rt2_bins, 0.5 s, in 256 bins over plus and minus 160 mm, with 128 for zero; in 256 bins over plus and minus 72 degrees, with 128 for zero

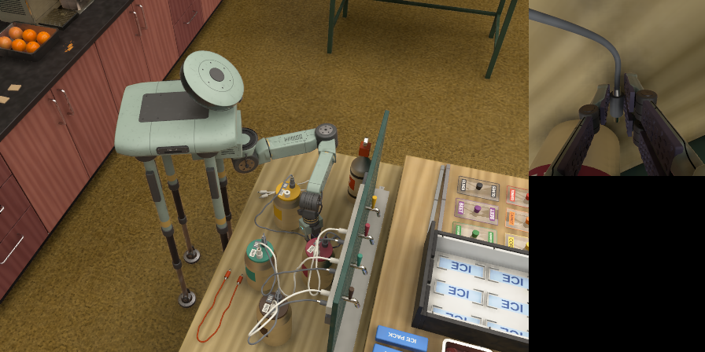R 489 -326 41, 5 -10 -99, 89 46 0, 16. Base. Camera 313 -1534 1822, 0 67 -75, 100 -4 -4

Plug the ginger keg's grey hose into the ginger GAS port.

0 126 133 217 128 128 128 255 128 128 128
